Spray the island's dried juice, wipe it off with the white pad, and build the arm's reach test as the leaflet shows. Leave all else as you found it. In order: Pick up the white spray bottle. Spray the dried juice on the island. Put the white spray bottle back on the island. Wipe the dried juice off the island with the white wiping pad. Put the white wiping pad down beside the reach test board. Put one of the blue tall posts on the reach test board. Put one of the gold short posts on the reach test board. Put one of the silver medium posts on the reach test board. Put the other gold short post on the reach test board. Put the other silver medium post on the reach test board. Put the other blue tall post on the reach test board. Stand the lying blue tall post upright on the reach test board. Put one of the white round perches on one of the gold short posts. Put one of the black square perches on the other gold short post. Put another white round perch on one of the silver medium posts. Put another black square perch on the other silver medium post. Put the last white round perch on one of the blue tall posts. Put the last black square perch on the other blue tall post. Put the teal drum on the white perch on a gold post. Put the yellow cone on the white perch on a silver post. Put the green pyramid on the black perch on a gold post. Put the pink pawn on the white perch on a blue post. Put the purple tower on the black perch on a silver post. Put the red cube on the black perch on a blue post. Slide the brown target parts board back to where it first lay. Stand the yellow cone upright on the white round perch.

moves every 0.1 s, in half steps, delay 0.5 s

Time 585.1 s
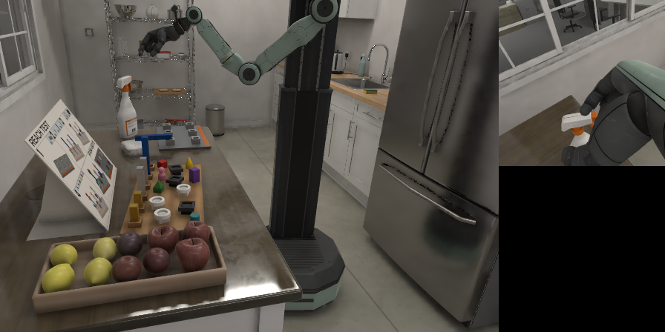C523 R395546660462570440418505557032t520520648i520592650m508552589r487549580e507564670

B541498455
B537498461
B532498465
R500500500 B527499471
B522499478
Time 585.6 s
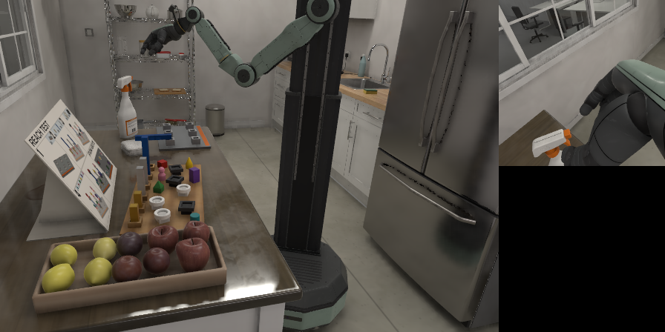C523 R392546673449570450434505575032t520520648i520592650m508552589r487549580e503564658

B517499482
R502498499 B512499487
B507499493
hold
R501500502
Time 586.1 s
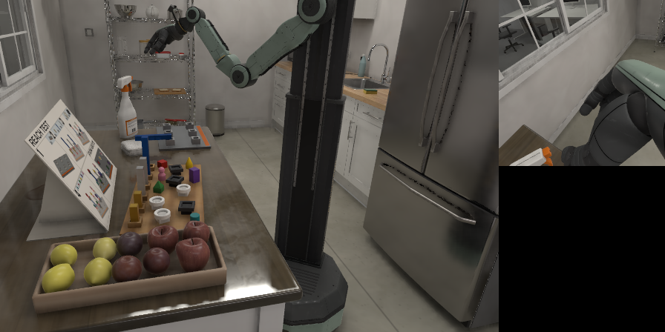C523 R392546683442570459446505584032t520520648i520592650m508552589r487549580e500564650

hold
hold
hold
hold
hold
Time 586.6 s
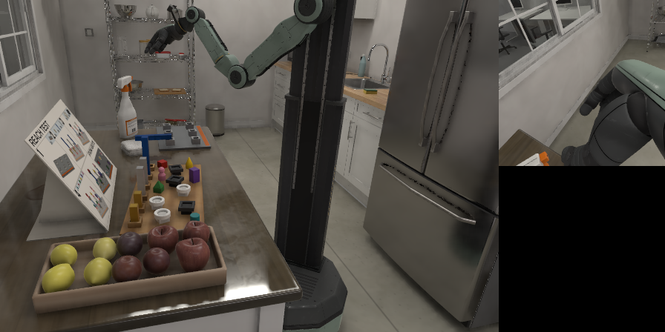C523 R392546684441570461449505586032t520520648i520592650m508552589r487549580e498564647

E501500
E515505
E542515
E573527
E594535
